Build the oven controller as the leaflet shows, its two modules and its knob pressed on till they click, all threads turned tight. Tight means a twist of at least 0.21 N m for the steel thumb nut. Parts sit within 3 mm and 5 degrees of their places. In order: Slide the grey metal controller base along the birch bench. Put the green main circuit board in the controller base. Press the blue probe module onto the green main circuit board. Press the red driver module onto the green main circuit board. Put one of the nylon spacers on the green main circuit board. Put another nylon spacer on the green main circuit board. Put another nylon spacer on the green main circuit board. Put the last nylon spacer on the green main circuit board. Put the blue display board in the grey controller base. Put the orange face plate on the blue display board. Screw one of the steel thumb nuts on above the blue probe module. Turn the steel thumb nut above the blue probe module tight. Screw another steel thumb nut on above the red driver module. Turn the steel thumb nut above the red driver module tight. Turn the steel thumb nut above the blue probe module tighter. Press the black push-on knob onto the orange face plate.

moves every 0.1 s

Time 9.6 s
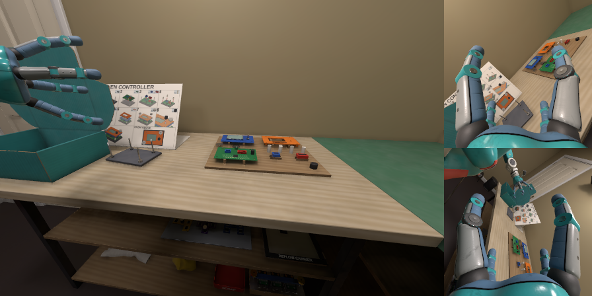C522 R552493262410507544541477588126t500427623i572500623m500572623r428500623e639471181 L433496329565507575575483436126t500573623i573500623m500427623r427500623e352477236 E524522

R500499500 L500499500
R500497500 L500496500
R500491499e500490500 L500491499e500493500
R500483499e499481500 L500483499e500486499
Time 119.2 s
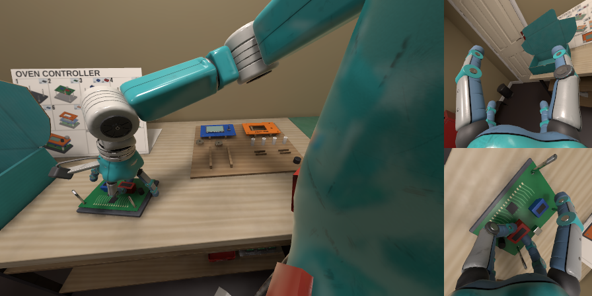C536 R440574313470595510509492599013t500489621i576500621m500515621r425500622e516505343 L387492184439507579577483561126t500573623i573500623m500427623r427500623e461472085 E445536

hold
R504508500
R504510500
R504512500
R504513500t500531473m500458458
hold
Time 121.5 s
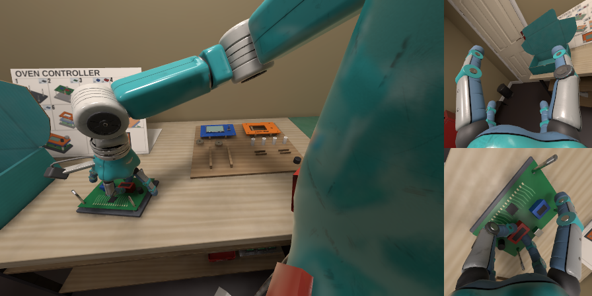C536 R439574313476597509509493599013t500489621i576500621m500516622r425500622e513504342 L387492184439507579577483561126t500573623i573500623m500427623r427500623e461472085 E445536

hold
hold
R500500500t500517489m500473483
R501502500t500500499m500499500
Rt500499500m500501500
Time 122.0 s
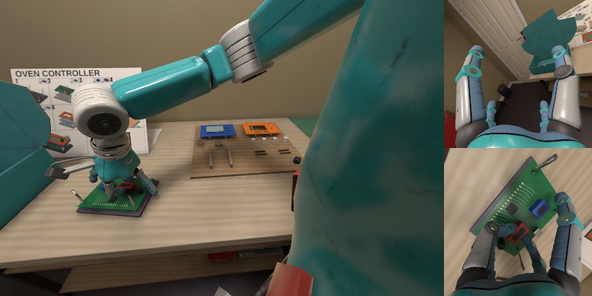C536 R439575313476597509509493599015t500488621i576500621m500516622r425500622e513505342 L387492184439507579577483561126t500573623i573500623m500427623r427500623e461472085 E445536

Rt500498500m500502500
Rt500498500m500503500
R500498500t500493500i506500497m500505500r494500497
R500491499t500491501i513500493m500506500r488500494
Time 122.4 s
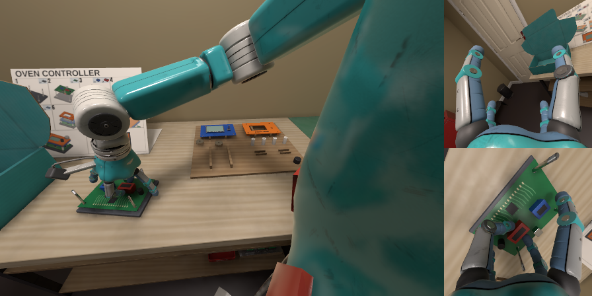C536 R439574313476597509509493599025t500482622i579500620m500521623r422500621e513505341 L387492184439507579577483561126t500573623i573500623m500427623r427500623e461472085 E445536

R500483499i514500492m500504500r484500490
R501476500t500496501i513500491r487500491e498486507
R501474500i509500493r492500494
R500482500i506500495m500500501r494500495
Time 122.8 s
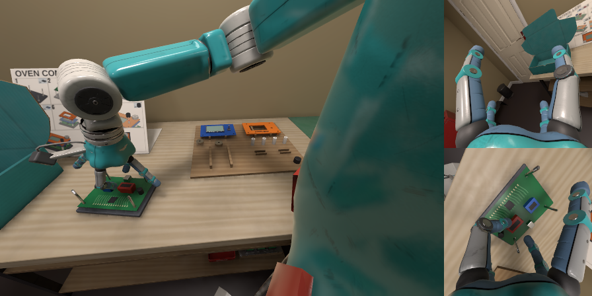C536 R439566313476597509509493599033t500477623i592500612m500524623r410500614e513500344 L387492184439507579577483561126t500573623i573500623m500427623r427500623e461472085 E445536

Rr494500495
R501498500
Ri501500499
Rt500499500
Rt500492503i498500502m500507502r503500502
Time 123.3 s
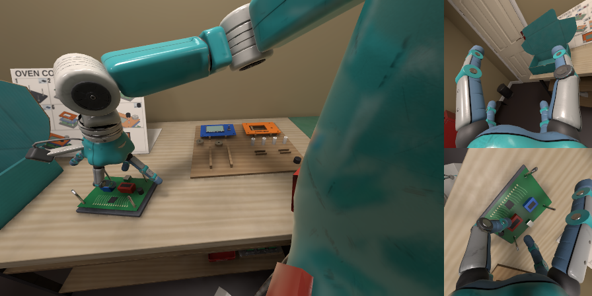C536 R439564313476597509509493599034t500477623i596500609m500524624r404500609e513499344 L387492184439507579577483561126t500573623i573500623m500427623r427500623e461472085 E445536

Rt500477505i490500508m500523504r510500508
Rt500462503i482500512m500539502r518500512
Rt500463498i480500512m500541497r519500511
Rt500473495m500529495r515500507
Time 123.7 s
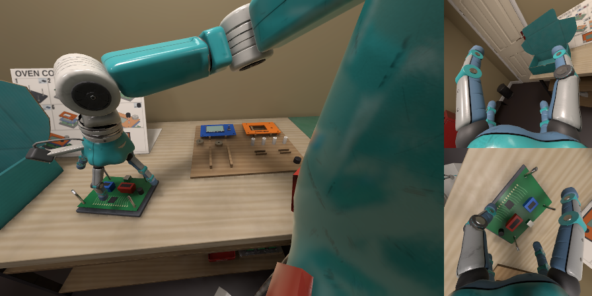C536 R439564313476597509509493599104t500441627i581500619m500558627r419500620e513499344 L387492184439507579577483561126t500573623i573500623m500427623r427500623e461472085 E445536

Rm500515496
hold
Rr501500501
R500498500t500504500i495500500m500496499r505500500
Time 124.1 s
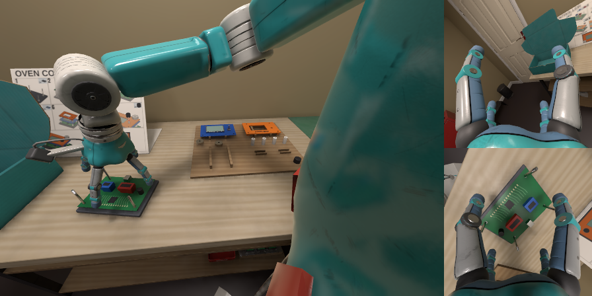C536 R439564313476597509509493599126t500427623i574500623m500572623r427500623e513499344 L387492184439507579577483561126t500573623i573500623m500427623r427500623e461472085 E445536

R502494501501499500500t500513500i487500500m500488500r513500500
R506489503501498499500i488500500m500488500r512500500
R511487506502497499500t500509500i489500500m500489500r511500500
R516486510502497499500t500506500i489500500m500489500r512500500
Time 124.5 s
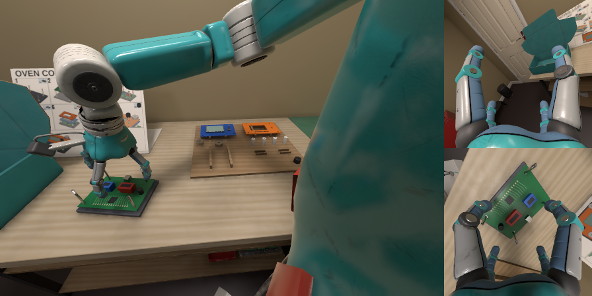C536 R441561314477597510506491599106t500440623i560500623m500559623r441500623e514497346 L387492184439507579577483561126t500573623i573500623m500427623r427500623e461472085 E445536

R522487513503496499500t500505500i489500500m500489500r512500500
R527488516503495499500t500505500i489500500m500489500r512500500
R530489518504493498500t500506500i489500500m500489500r512500500
R532490520505492498500t500507500i488500500m500488500r512500500
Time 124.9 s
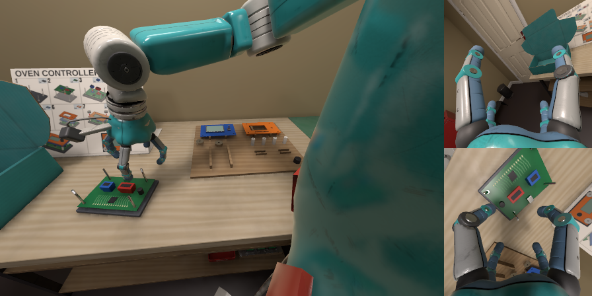C536 R452556321478597513498486599086t500447624i547500623m500546623r455500623e524492352 L387492184439507579577483561126t500573623i573500623m500427623r427500623e461472085 E445536

R534492520506492498500t500508500i488500500m500488500r512500500e530482513
R534494520506491497500t500509500i488500500m500488500r512500500
R534495521506491496500t500509500i488500500m500488500r512500500
R534497520505490496500t500511500i487500500m500487500r512500500
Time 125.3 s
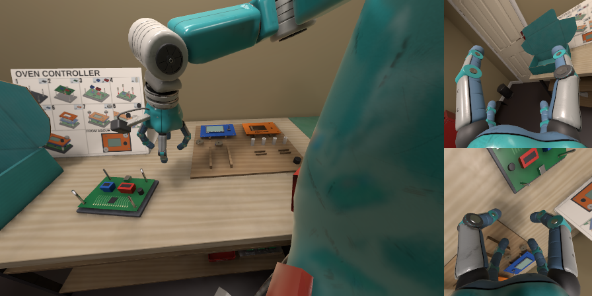C536 R467553330479596519485478596061t500458624i533500623m500532624r469500623e538485357 L387492184439507579577483561126t500573623i573500623m500427623r427500623e461472085 E445536

R534497520505490495500t500512500i492500500m500494500r506500500
R534498521506490495500t500513500i494500500m500494500r505500500
R534499521506490495500t500510499i498500499m500498499r501500499
R534499521506490494500t500510496i483500493m500483493r517500493
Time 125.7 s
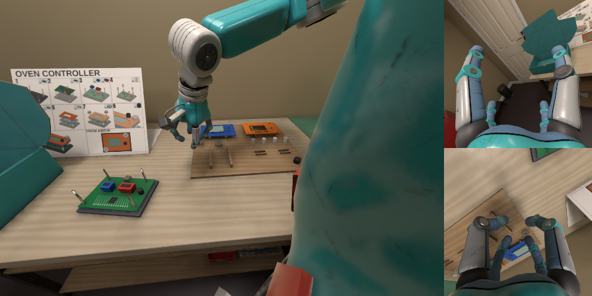C536 R481553339483596524468472591039t500472624i525500623m500524623r476500623e551478359 L387492184439507579577483561126t500573623i573500623m500427623r427500623e461472085 E445536

R534500521506489494500t500504500i498500500m500498500r501500500
R534501520505489494500t500508497i490500496m500490496r510500496e527481498
R533501521505490494500t500518492i479500488m500479488r520500488
R533502521505490494500t500499501i505500502m500505502r495500502
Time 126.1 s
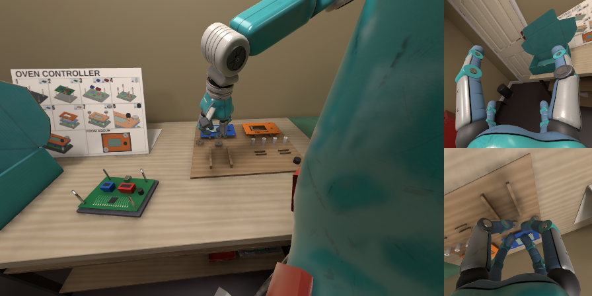C536 R496554349487595529452468582013t500484619i511500618m500511618r489500618e563471358 L387492184439507579577483561126t500573623i573500623m500427623r427500623e461472085 E445536

R534504520504491494500
R534504520504491494500
R533505521503491493500
R533506521503491493500
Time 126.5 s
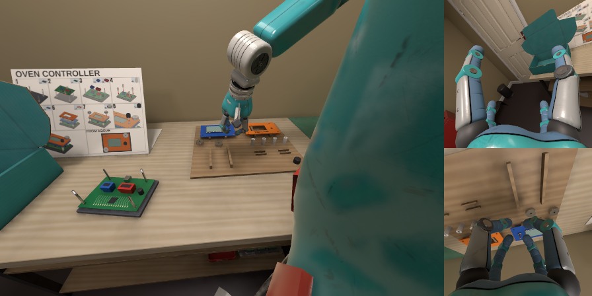C536 R511556358492594533438469572030t500478623i521500623m500521623r479500623e573465355 L387492184439507579577483561126t500573623i573500623m500427623r427500623e461472085 E445536

R533508520503492494500
R532511519502493495500
R528513518501494496500
R523515515501495497500
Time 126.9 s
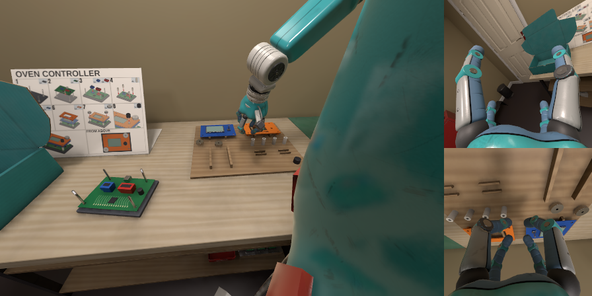C536 R524561366495594535428473564032t500477623i522500623m500522623r478500623e580461352 L387492184439507579577483561126t500573623i573500623m500427623r427500623e461472085 E445536

R518516511502496497500
R513515508501497498500
R507513505500498499500
R503510502
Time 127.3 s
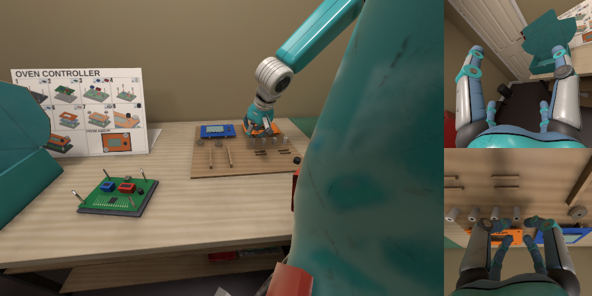C536 R530568370496593536424474560032t500477623i522500623m500522623r478500623e581464352 L387492184439507579577483561126t500573623i573500623m500427623r427500623e461472085 E445536

R501506500
hold
hold
hold
hold
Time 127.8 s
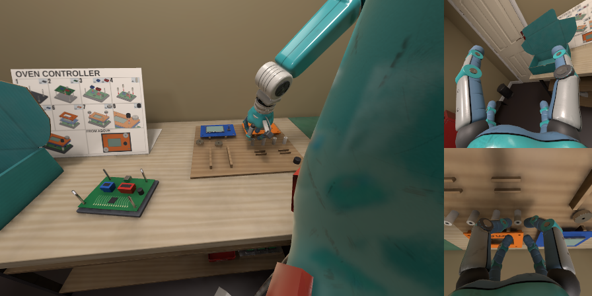C536 R531569370497593536424474560032t500477623i522500623m500522623r478500623e580465352 L387492184439507579577483561126t500573623i573500623m500427623r427500623e461472085 E445536

R500504500500499499500t500505500i495500500m500495500r504500500
R500509499
R500513499t500505500i495500500m500495500r505500500
R500513500t500505500i495500500m500495500r505500500
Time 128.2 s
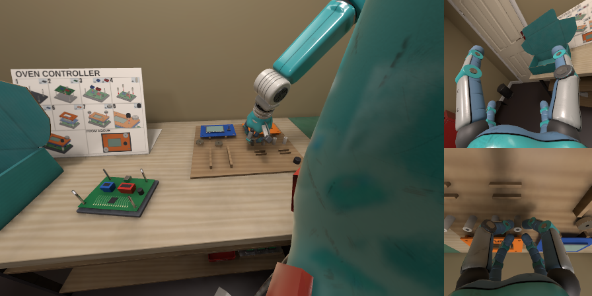C536 R531574370497593536423475559022t500483623i517500623m500517623r482500623e579468353 L387492184439507579577483561126t500573623i573500623m500427623r427500623e461472085 E445536

R500509500t500505500i495500500m500495500r505500500
Rt500505500i495500500m500495500r505500500
R501500500t500505500i495500500m500494500r505500500
Rt500505500i495500500m500494500r505500500e498498502
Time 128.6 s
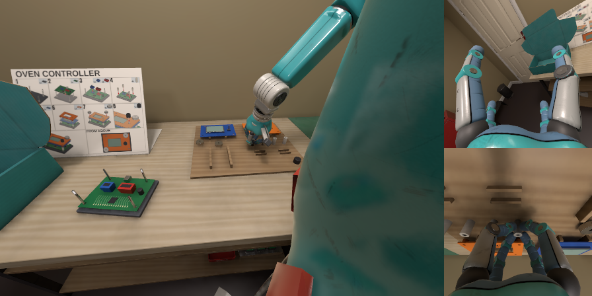C536 R531576370497593536423475559012t500488624i513500624m500513624r486500624e578470353 L387492184439507579577483561126t500573623i573500623m500427623r427500623e461472085 E445536

Rt500501500i498500500m500498499r501500500
Rt500504497i493500496m500491495r508500496
Rt500509495i487500492m500485491r514500492
R500498500t500512493i484500490m500482489r518500489
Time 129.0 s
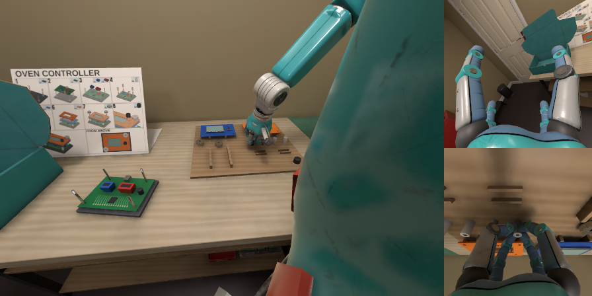C536 R531576370497593536423475559009t500489623i511500623m500511623r488500623e578469354 L387492184439507579577483561126t500573623i573500623m500427623r427500623e461472085 E445536

R500491500m500483490r517500490
R498482499m500484491r516500491
R491473496500497499500t500510494
R482469492500494499500
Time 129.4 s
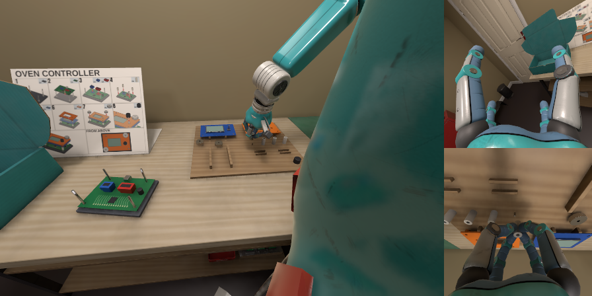C536 R528567369497593536421476557008t500489623i511500623m500511623r489500623e579465353 L387492184439507579577483561126t500573623i573500623m500427623r427500623e461472085 E445536

R469472487499490498500
R458477482499487498500
R453483479499485498500
R451487479499483498500
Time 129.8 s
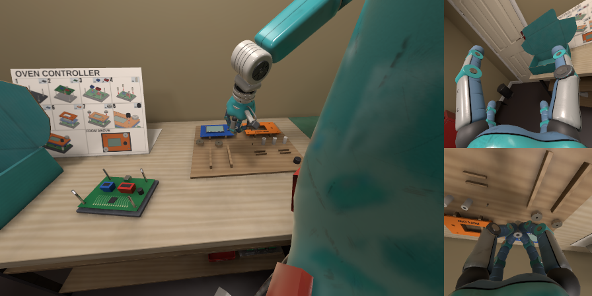C536 R510559361492594533411479540008t500489622i511500623m500511623r489500623e573465355 L387492184439507579577483561126t500573623i573500623m500427623r427500623e461472085 E445536

R451490478499481497500e465511511
R451491479498480498500e462510508
R451493479498480498500e462508507
R451494479497479498500e460511504
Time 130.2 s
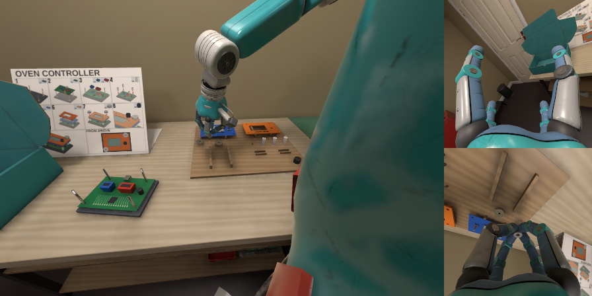C536 R488556351487595527402483512008t500489622i511500623m500511623r489500623e557469359 L387491184439507579577483561126t500573623i573500623m500427623r427500623e461472085 E445536

R451495478497478498500e460510502
R450495479498477499500
R450496479498478499500
R450497478498478499500
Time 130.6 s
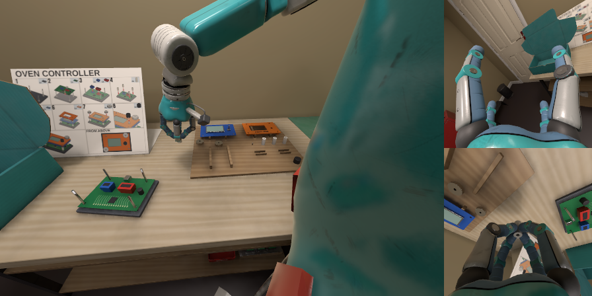C536 R466554342482597518403485480008t500489622i511500623m500511623r489500623e539473359 L387492184439507579577483561126t500573623i573500623m500427623r427500623e461472085 E445536

R451498479498479499500
R451499479498479499500
R450499478498480500500
R450500478499481500500e456506483
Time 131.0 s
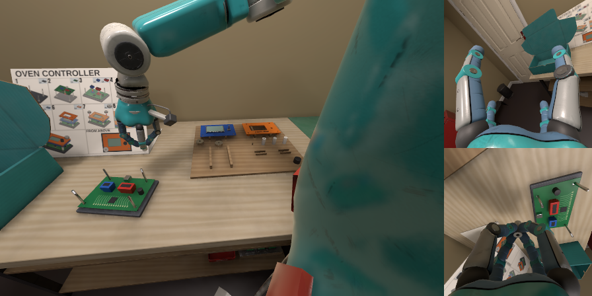C536 R447555334479597510412486455008t500489622i511500623m500511623r489500623e521477354 L387492184439507579577483561126t500573623i573500623m500427623r427500623e461472085 E445536

R451501479499483499500e454504479
R451503479499485499500e455508475
R456505481499488499500
R465508485499491500500
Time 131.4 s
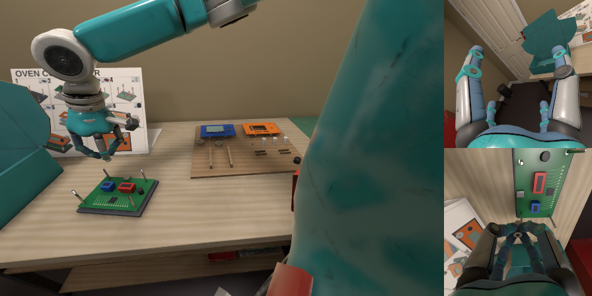C536 R425557324480598503425486435008t500489622i511500623m500511623r489500623e502480344 L387492184439507579577483561126t500573623i573500623m500427623r427500623e461472085 E445536

R480510492500495501500
R493512497
R499508500
hold
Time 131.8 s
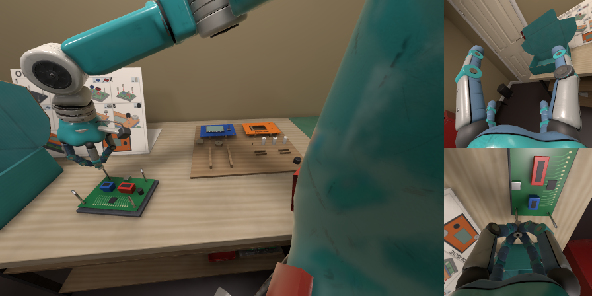C536 R421561322479598502427486433008t500489622i511500623m500511623r489500623e498484340 L387492184439507579577483561126t500573623i573500623m500427623r427500623e461472085 E445536

hold
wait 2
R501501501499500500500
R501502502498500499500
R501503502
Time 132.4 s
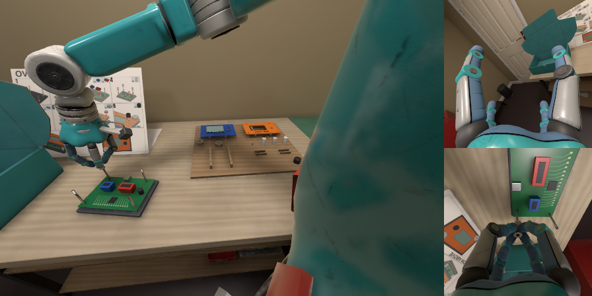C536 R421562323480598501427485434008t500489622i511500623m500511623r489500623e498485340 L387492184439507579577483561126t500573623i573500623m500427623r427500623e461472085 E445536

R501504501
R501504500
R500503499
hold
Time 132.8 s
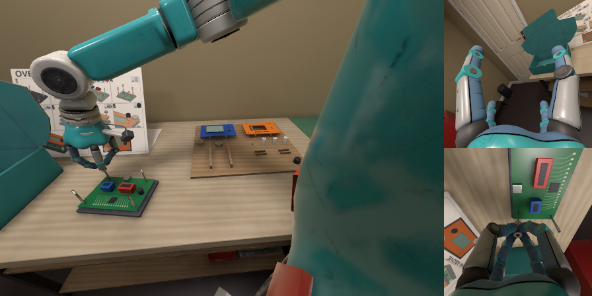C536 R421564323480598500427485434008t500489622i511500623m500511623r489500623e498486339 L387492184439507579577483561126t500573623i573500623m500427623r427500623e461472085 E445536

hold
R501499500
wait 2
Ri485499491r515499491
R500502500
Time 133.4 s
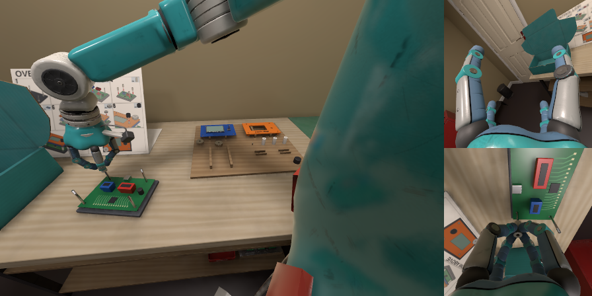C536 R421565323480598500427485434008t500489622i511500623m500511623r489500622e498486339 L387492184439507579577483561126t500573623i573500623m500427623r427500623e461472085 E445536

R500507500i485499491r515499491
R501512500i485499491r514499492
R501515500i485499491r514499492
R500514499i485499491r514499492
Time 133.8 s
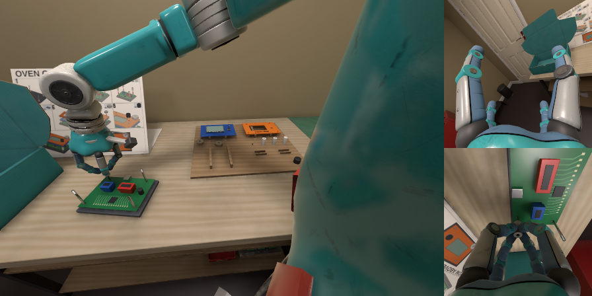C536 R421569323480598500427485434008t500489622i511500623m500511623r489500622e497489338 L387492184439507579577483561126t500573623i573500623m500427623r427500623e461472085 E445536

R500511499i485499491r514499492
R501506500i485499491r514499492
R501502500i485499491m500485492r515499492
Ri485499491r515499492
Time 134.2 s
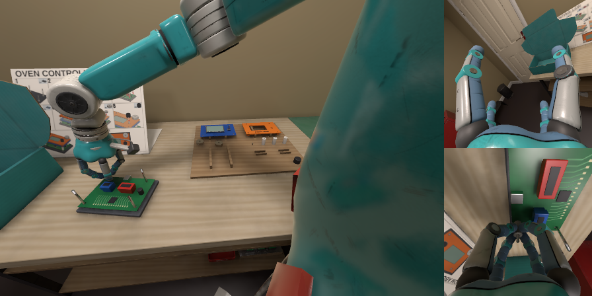C536 R421573323480598500427485434008t500489622i510500623m500511623r489500622e497492336 L387492184439507579577483561126t500573623i573500623m500427623r427500623e461472085 E445536

Ri485499491r515499492
Ri485499491r515499492
Rt500505497i492499496m500492496r508499496
R500499500t500501500i499500500m500499500r501500500
Rt500499500i501500500m500501500r499500500
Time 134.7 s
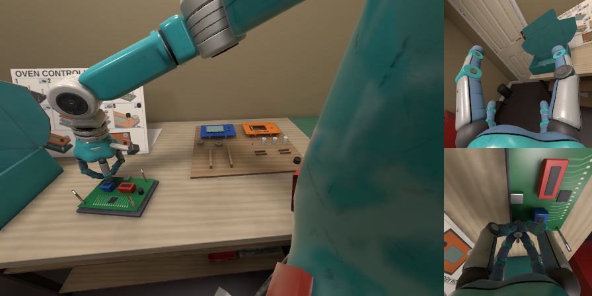C536 R421573323480598500427485434011t500488623i512500623m500512623r488500623e497492336 L387492184439507579577483561126t500573623i573500623m500427623r427500623e461472085 E445536

Rt500497500i502500500m500503500r497500500
R500495499t500496499i503500499m500504499r497500499
R500488499t500492500i509500500m500509500r492500500
R501476500t500492500i509500500m500509500r492500500
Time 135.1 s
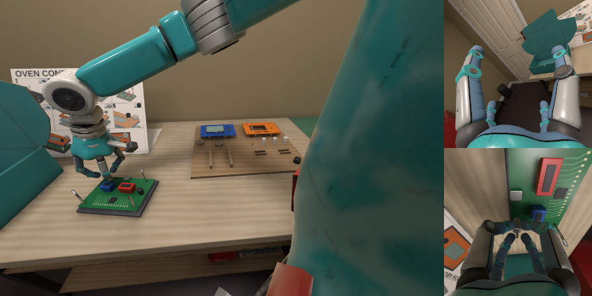C536 R421570323480598500427485434023t500482623i517500623m500518623r482500623e497491337 L387492184439507579577483561126t500573623i573500623m500427623r427500623e461472085 E445536

R503466501e504478511
R513465505500503500500i504500500e511475517
R530471512500507500500
R544481517501511500500
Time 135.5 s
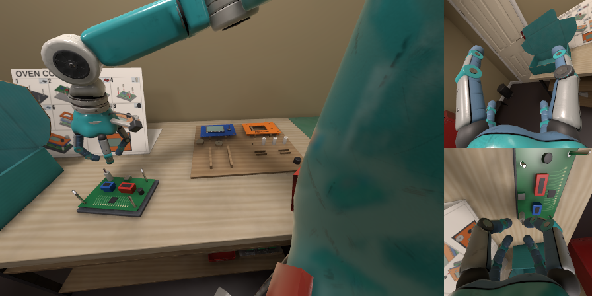C536 R427558325480598502424485437031t500478623i522500623m500523623r478500623e504481345 L387492184439507579577483561126t500573623i573500623m500427623r427500623e461472085 E445536

R550487519501513501500
R550492519501514501500
R549493519502516501500
R549495518502517501500
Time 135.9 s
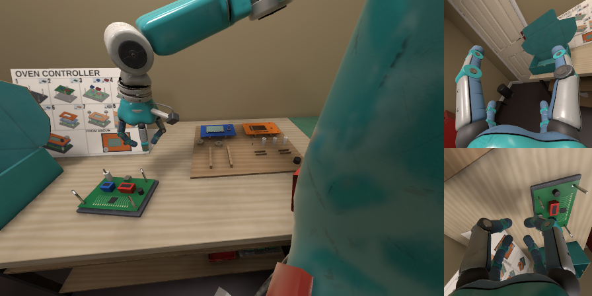C536 R451554335479597510411485457032t500478623i522500623m500523623r478500623e522476355 L387492184439507579577483561126t500573623i573500623m500427623r427500623e461472085 E445536

R550496519502517501500
R549498519502518500500e540488509
R547498518501519500500e538489506
R545499518501518500500
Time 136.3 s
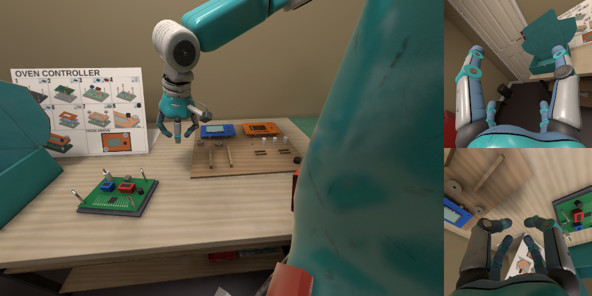C536 R472553343482597518403485483032t500478623i522500623m500523623r478500623e540471359 L387492184439507579577483561126t500573623i573500623m500427623r427500623e461472085 E445536

R546500518502518500500
R546500518502518501500
R545501517502518501500
R545502517502518501500
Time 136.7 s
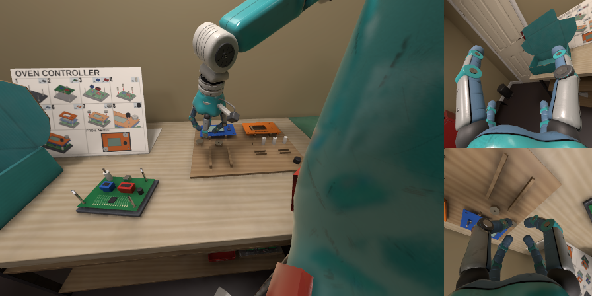C536 R492554351486596525402484509032t500478623i522500623m500523623r478500623e557468359 L387491184439507579577483561126t500573623i573500623m500427623r427500623e461472085 E445536

R545502518502518502500
R546503518502518502500
R548504519502518502500
R549506519502517502500
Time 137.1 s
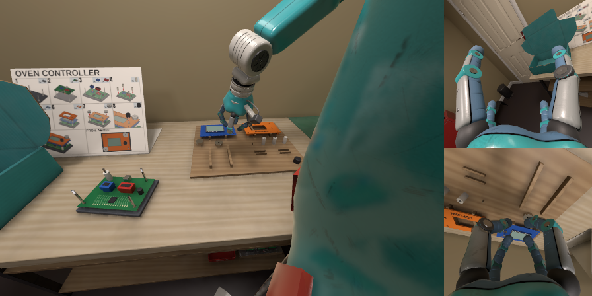C536 R512555360491594531408480534032t500478623i522500623m500523623r478500623e573463355 L387491184439507579577483561126t500573623i573500623m500427623r427500623e461472085 E445536

R549507519501516502500
R548510519501515502500
R547512519501514502500
R542516517501512502500
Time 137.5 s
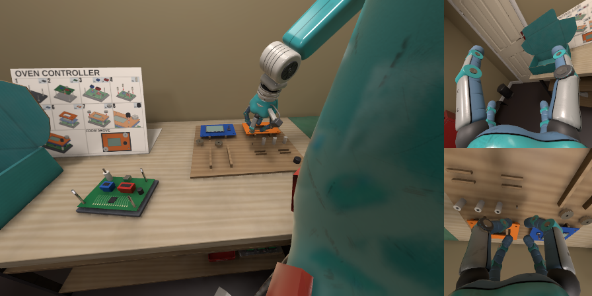C536 R533560368495594534419476553032t500478623i522500623m500523623r478500623e584457350 L387491184439507579577483561126t500573623i573500623m500427623r427500623e461472085 E445536

R535519514501509501500
R523519509500506501500
R511517505500503501500
R504511501
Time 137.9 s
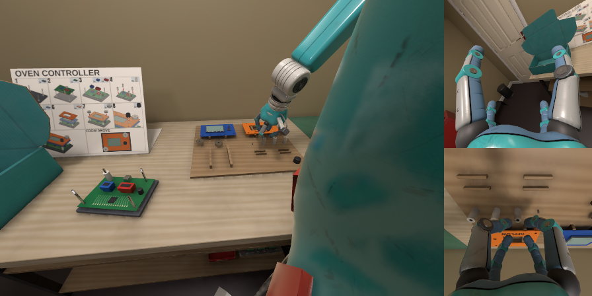C536 R542569371496594535423475559032t500478623i522500623m500523623r478500623e585459349 L387491184439507579577483561126t500573623i573500623m500427623r427500623e461472085 E445536

R501504500500501500500
hold
hold
hold
hold
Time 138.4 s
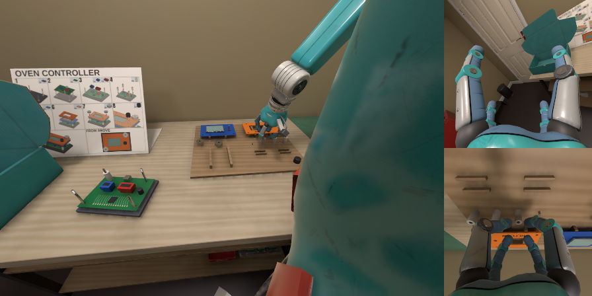C536 R542569371497594535424475559032t500478623i522500623m500523623r478500623e585460350 L387491184439507579577483561126t500573623i573500623m500427623r427500623e461472085 E445536

R499504499t500504500i496500500m500495500r504500500
R499510498501500499500
R500513499t500504500i496500500m500495500r504500500e493511505
R500513500t500504500i495500500m500495500r504500500e492509505
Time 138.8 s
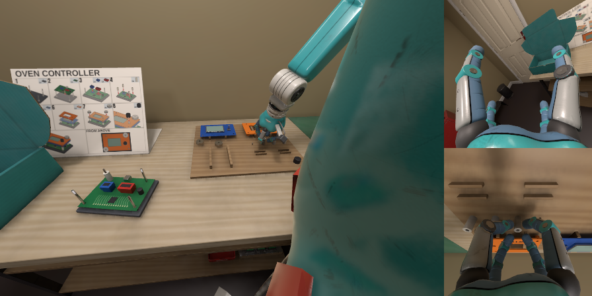C536 R541574371497593536423475559023t500482623i519500623m500518623r481500623e583463351 L387492184439507579577483561126t500573623i573500623m500427623r427500623e461472085 E445536

R499508500t500504500i495500500m500495500r504500500
R500504500t500504500i495500500m500495500r504500500
Rt500504500i495500500m500495500r504500500
Rt500504500i495500500m500495500r504500500
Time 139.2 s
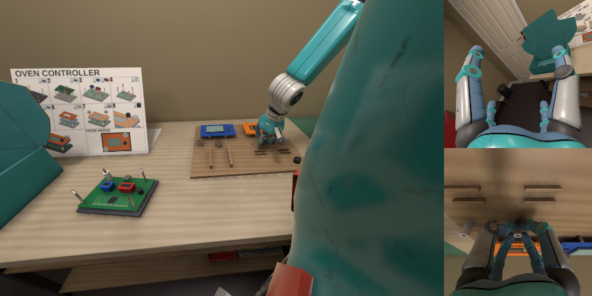C536 R541576371497593536423475559013t500487623i513500623m500513624r486500623e582465352 L387492184439507579577483561126t500573623i573500623m500427623r427500623e461472085 E445536

Rt500504500i495500500m500494500r505500500
Rt500501500i498500500m500497499r501500500
Rt500504497i493500496m500491495r507500496
R500498500t500509495i487500492m500485491r513500492
R500491500t500511493i484500490m500483489r517500490
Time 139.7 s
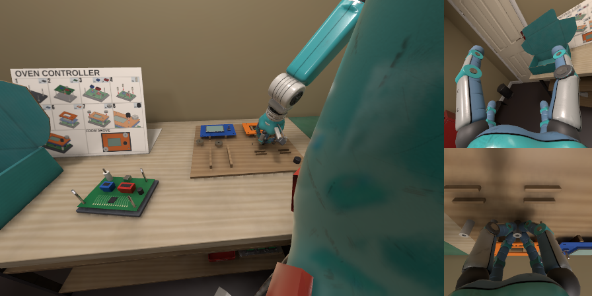C536 R541576371497593536423475559010t500488623i511500623m500511623r487500623e582465352 L387492184439507579577483561126t500573623i573500623m500427623r427500623e461472085 E445536

R499482499500499500500t500511494m500484491r515500491
R492474495500497500500i486500492m500485492
R483471490499495499500
R471474484499492498500
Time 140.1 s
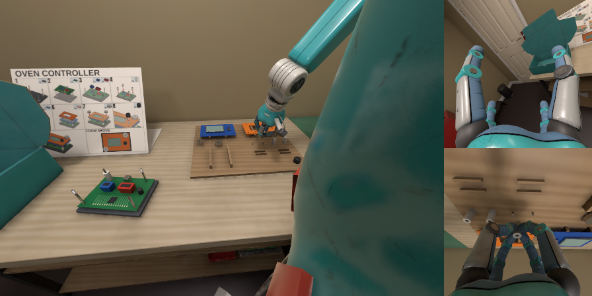C536 R537566369496593535421476556009t500488622i510500622m500510623r488500622e584459350 L387492184439507579577483561126t500573623i573500623m500427623r427500623e461472085 E445536

R461479479499490498500
R455484475499488498500
R455487475499487498500
R455490475499486498500
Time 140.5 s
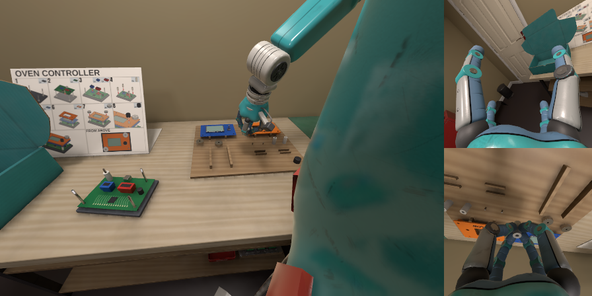C536 R519559359493594533412479542009t500488622i510500622m500510623r488500622e577462354 L387492184439507579577483561126t500573623i573500623m500427623r427500623e461472085 E445536

R454491475498484498500
R454493474498483499500e465515512
R453493474498483499500e461514509
R454494475497483498500e459513507
